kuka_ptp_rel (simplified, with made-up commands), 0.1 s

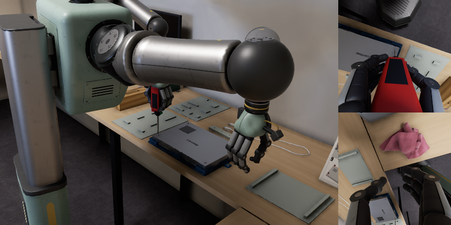R joints 139 78 -137 134 -84 7 -37, 356 -378 1032, 0 -1 -100, -100 0 0, 36, tips 0 -28 145, 23 26 146, 0 26 147, -23 26 147. L joints 105 46 -119 130 -68 -4 107, 397 202 955, 1 -2 -100, -43 90 -3, 35, tips 0 28 144, 23 -23 146, 0 -25 146, -23 -21 146. Torso joints 799. Base. Camera -230 -948 1532, 46 78 -42, 87 -50 2

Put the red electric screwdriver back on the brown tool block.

R: GRIP(35.0)
L: GRIP(20.3)
